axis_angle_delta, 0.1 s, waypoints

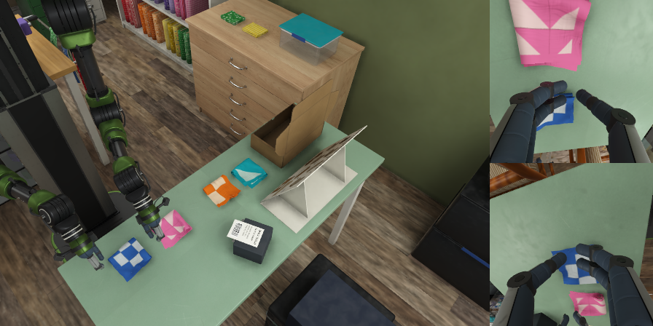R 518 -117 88, 18 9 -98, -98 14 -17, 13, tips 0 -15 145, 12 15 147, -12 14 146. L 563 77 86, 15 -5 -99, 99 0 15, 12, tips 0 15 145, 12 -15 147, -12 -14 147. Base. Camera 1192 -133 1204, -45 46 -77, 69 72 2

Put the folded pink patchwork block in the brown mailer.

right position: 0.0 0.7 0.1; rotation: -1.00 -0.01 0.07 0.5; gripper: 1.3; thumb: 0.0 -0.1 0.0; index: 0.0 0.0 0.0; middle: 0.0 0.1 0.0
left position: 0.0 0.7 -0.1; rotation: -0.61 0.72 -0.33 0.7; gripper: 1.2; thumb: 0.0 0.0 0.0; index: 0.0 0.0 0.0; middle: 0.0 0.0 0.0
base: -0.1 4.1 -0.1
